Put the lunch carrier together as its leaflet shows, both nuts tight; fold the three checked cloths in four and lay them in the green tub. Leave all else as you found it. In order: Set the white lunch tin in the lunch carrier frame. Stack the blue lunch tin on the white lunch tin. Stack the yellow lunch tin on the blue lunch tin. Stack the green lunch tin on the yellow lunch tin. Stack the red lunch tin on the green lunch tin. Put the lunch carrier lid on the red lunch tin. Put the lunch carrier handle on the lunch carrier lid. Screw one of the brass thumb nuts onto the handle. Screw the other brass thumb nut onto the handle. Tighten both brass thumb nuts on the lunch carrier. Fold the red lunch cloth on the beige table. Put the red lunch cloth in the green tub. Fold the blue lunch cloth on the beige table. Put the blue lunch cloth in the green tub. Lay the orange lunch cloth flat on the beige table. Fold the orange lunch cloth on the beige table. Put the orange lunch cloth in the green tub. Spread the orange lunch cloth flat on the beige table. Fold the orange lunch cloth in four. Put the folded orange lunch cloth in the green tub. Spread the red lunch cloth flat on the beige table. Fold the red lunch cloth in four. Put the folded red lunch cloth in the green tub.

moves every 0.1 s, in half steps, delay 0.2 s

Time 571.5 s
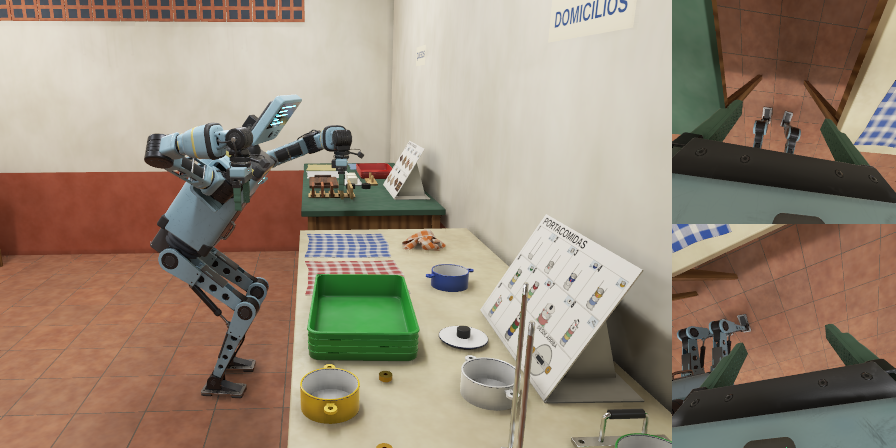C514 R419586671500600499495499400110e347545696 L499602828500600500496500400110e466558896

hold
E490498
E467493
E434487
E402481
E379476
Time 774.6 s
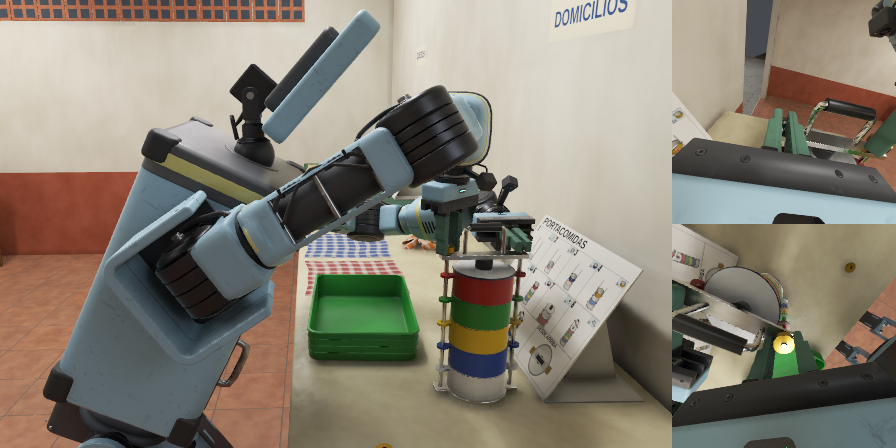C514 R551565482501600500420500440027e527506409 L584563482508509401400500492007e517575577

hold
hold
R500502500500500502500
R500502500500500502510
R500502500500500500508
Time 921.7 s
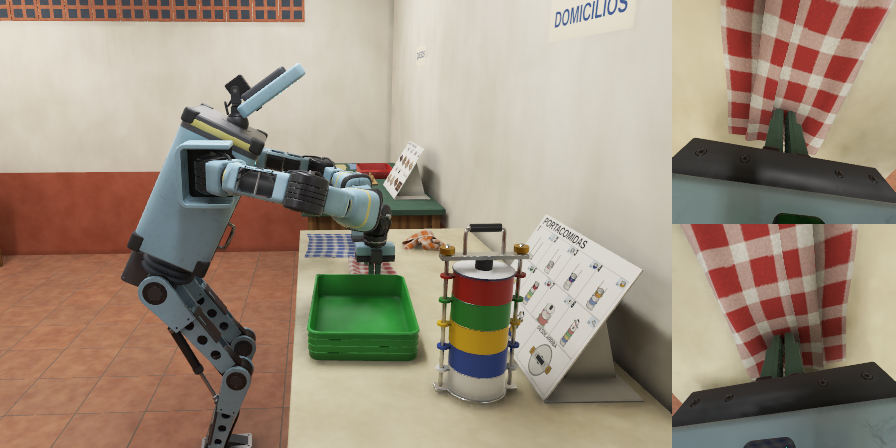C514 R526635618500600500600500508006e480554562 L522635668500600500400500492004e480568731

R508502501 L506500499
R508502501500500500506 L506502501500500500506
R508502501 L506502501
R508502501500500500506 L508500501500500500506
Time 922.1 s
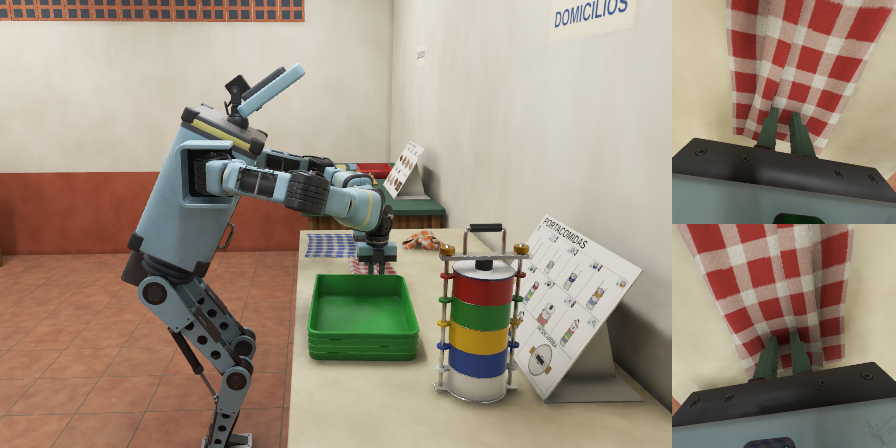C514 R527635618500600500600500508023e480554563 L524635668500600500400500492023e480568730

R508502499 L508500499
R508502499500500500506 L506500501500500500506
L504500500
hold
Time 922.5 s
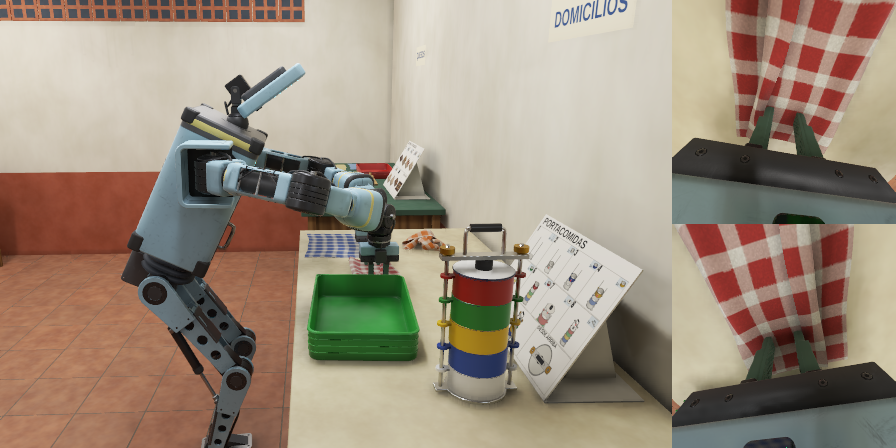C514 R529635618500600500600500508035e481555564 L525636668500600500400500492035e480568729

hold
hold
R502502500500500498500 L500500500500500496500
R506500501501500494506 L500500500501500492500e503490512
R506500501501500490500 L502498500501500486500
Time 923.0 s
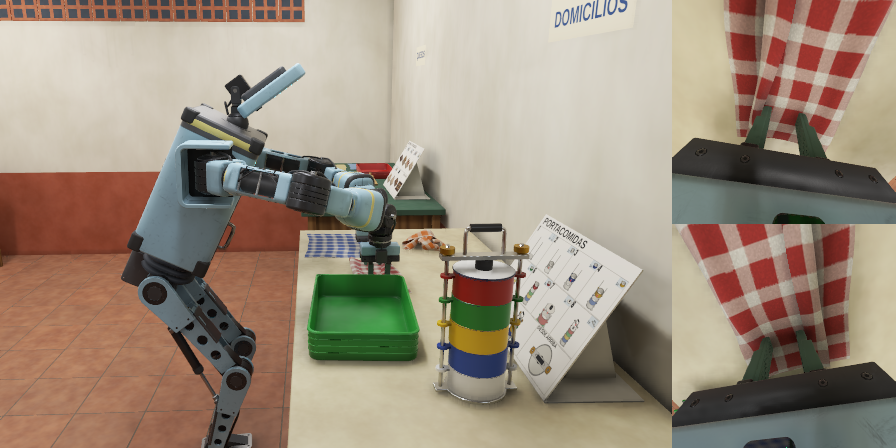C514 R529635618500600500600500508035e481555564 L526635668500600500400500492035e480568729

R504498500501500488504 L504496500502500482504
R504496500502500484500 L504494498500500480500
R504496500502500478504 L504494500500500480504
R504494500502500476500e486494482 L504492500502500478500
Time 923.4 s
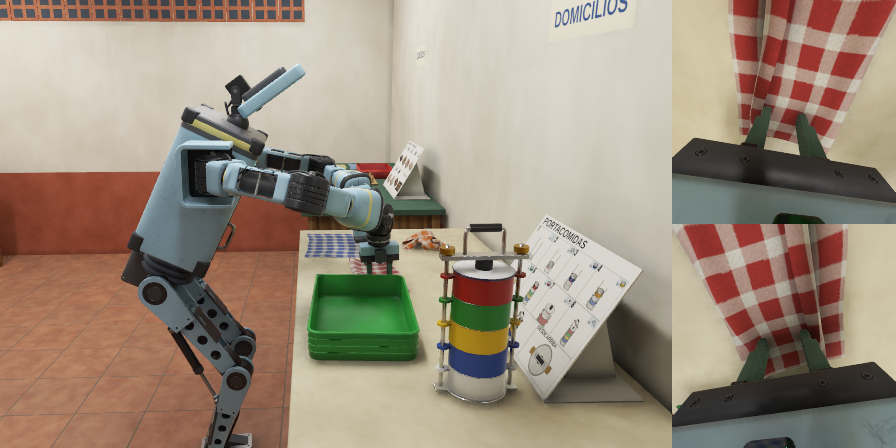C514 R530635618506600501599494508044e480555562 L526635668510600501401510492039e481566732

R504494500502500476505 L504492500502500478505
R506494499502500476500 L506492501502500478500
R504494500502500478506 L506494501502500480506
R506494499500502482500 L506492499500500484500
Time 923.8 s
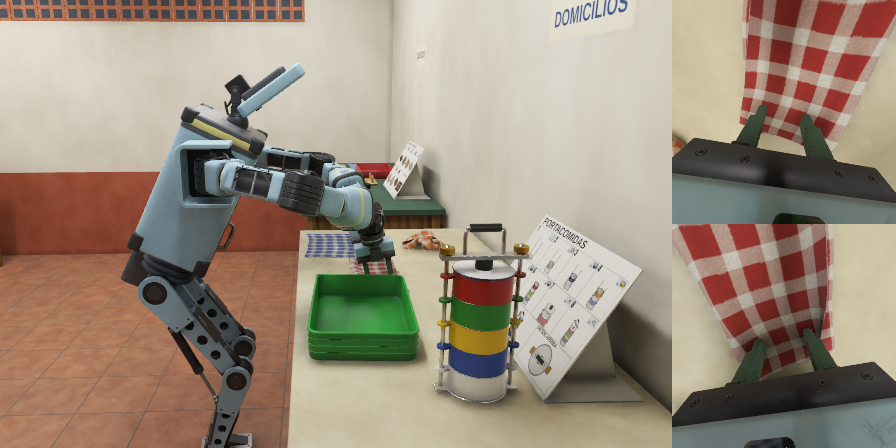C514 R531633618525597502597475508054e476554557 L527633668528596502404528493048e481563736

R506496501500500484507 L506494501499500486507
R508494501501500486500 L506494501501500490500
R506496501501500490508 L506496501501500494507
hold
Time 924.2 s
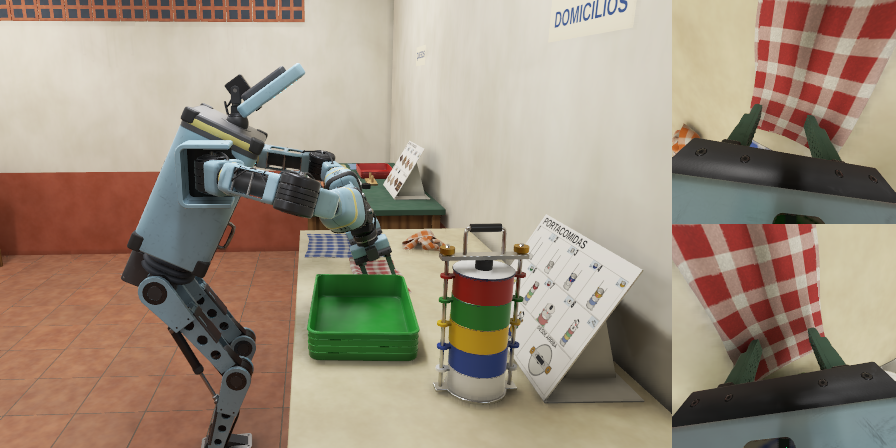C514 R532631618538593503592462508066e474554555 L528632668539592503408539493061e481562737

hold
hold
R500498498 L502496500
R500492498 L502490500
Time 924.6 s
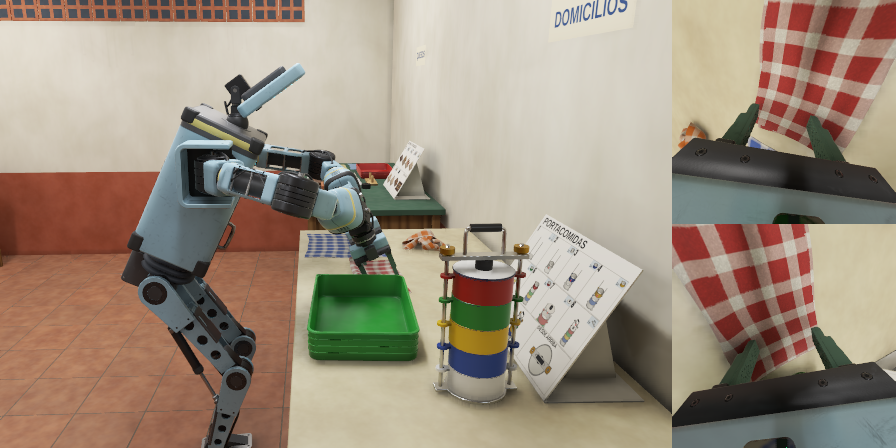C514 R533631618540591503591459507074e474554555 L529631668541591503409541493068e481562737

R502482500 L500480500
R502472502 L498472502
R500466502502502502500e500480500 L497464508500500502500
R500464502502506504511 L492462515501500506492
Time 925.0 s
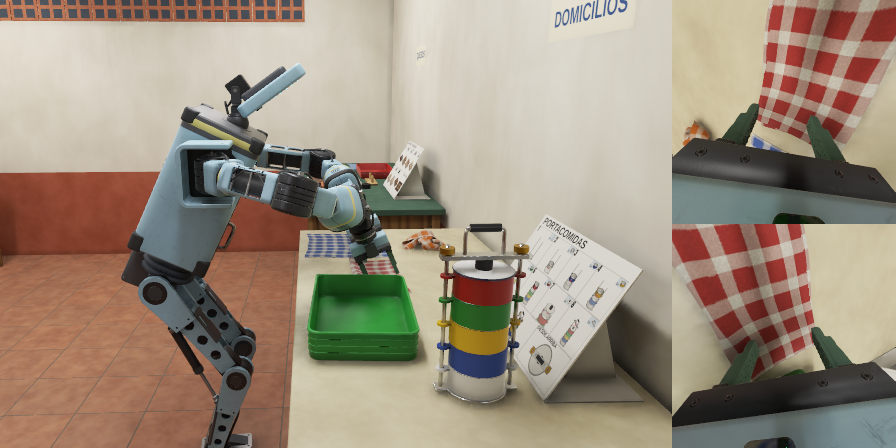C514 R533627618540591503591459507074e473553554 L529627668541591503409541493068e482560738

R498468504501512508500 L484464535501500512500e500470536
R497476508503516512500 L474466554498500518500
R497482510502522516500 L466470571498500522500
R495486512502526518500 L461472580497500526500
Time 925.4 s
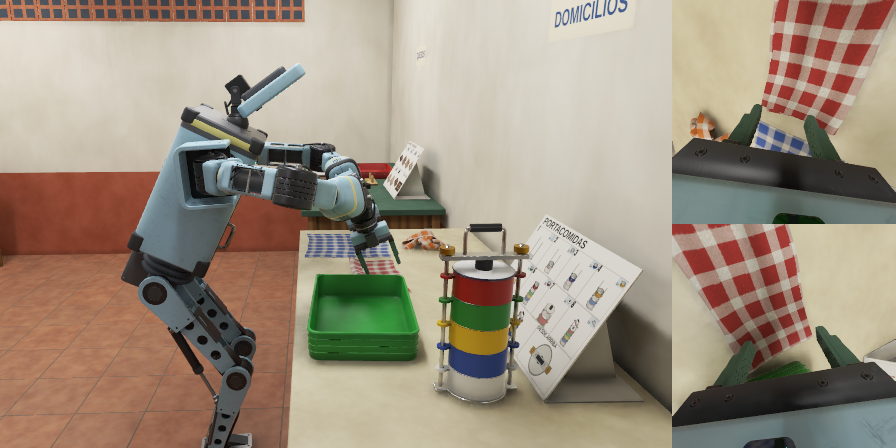C514 R532621619536593502593464501085e474550554 L526620674535594503407535493060e482556742

R495488512504526521500 L459472586499500528500
R495490512504528521500 L458472590499500528500e478482580
R495490512504528521500 L460474590499500526500
R495488514504528521500 L465478589500500524500
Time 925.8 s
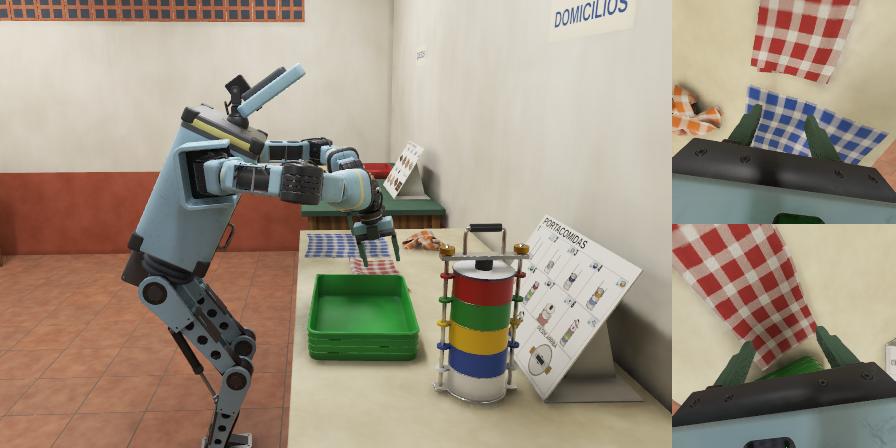C514 R531617621521598498596479479085e478548560 L517613694514599501401514493060e478552764

R493488513504528519500 L470484591498500518500
R495490514504528519500e514492522 L474492596499502512500
R496492516504528517500 L480498596
R496496516503532512500 L484504597502502502500
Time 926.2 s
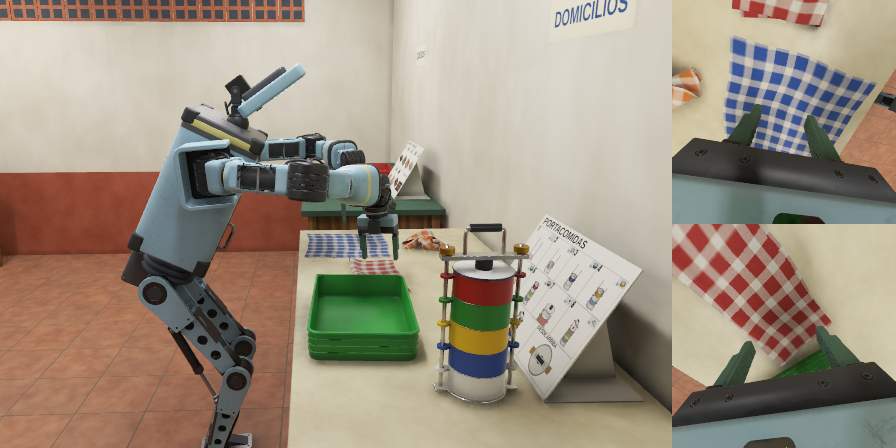C514 R530615624508600499592492461085e481547563 L510609711502600500400502493060e472551776

R496502518501534506500 L486508599502502502500
R498502520500534502500 L485504601e441496568
R498506520500534500500e509498515 L486504599500502500500e441494560
R498506520500534500500 L486504597500504500500e440500554
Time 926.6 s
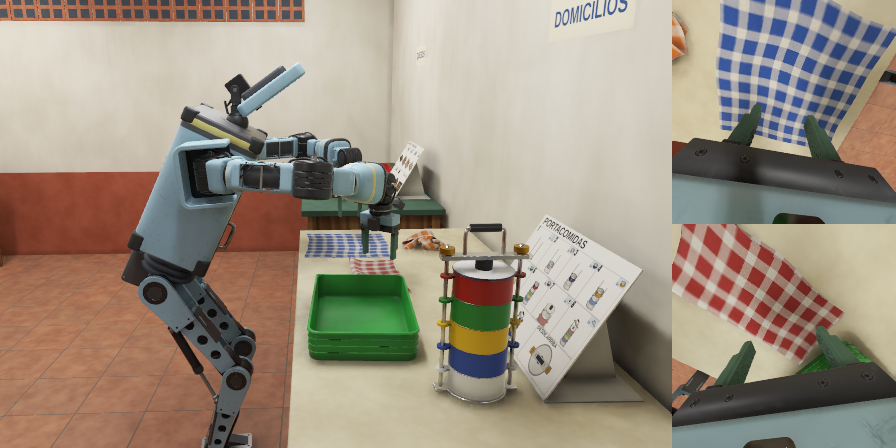C514 R529614628500600500580500440085e483547567 L507610733500600500400500494060e461551792

R500504520500534500500 L489504587e445500545
R500508520500534500500 L490506575
R500506518500534500500 L495502552
R498506520500534500500 L495502530
